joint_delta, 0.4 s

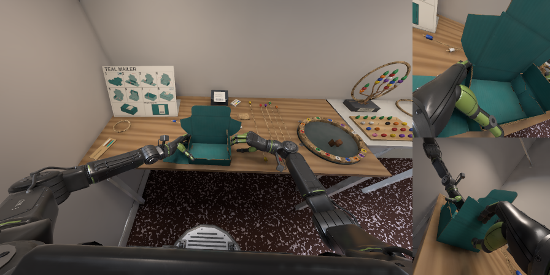R joints 21 28 -17 72 120 -68 -92, 497 -127 879, 21 74 -64, 17 62 77, 44, tips 15 17 124, 23 76 125, 6 76 125, -10 40 66, -21 39 60. L joints 45 47 -78 93 49 -7 85, 506 75 846, 1 -87 -49, -99 -6 10, 96, tips 26 36 108, 21 -127 109, 4 -126 112, -12 -127 109, -28 -117 93. Torso joints 453. Base. Head 2 50. Camera 98 3 1417, 64 2 -77, 4 -100 0

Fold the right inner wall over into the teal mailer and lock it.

R603496402478419444568501t500500500i500501500m500500500r500500500l500500500 L484495511490484508492500t489496503i500501502r500500500l500498499 B500500500
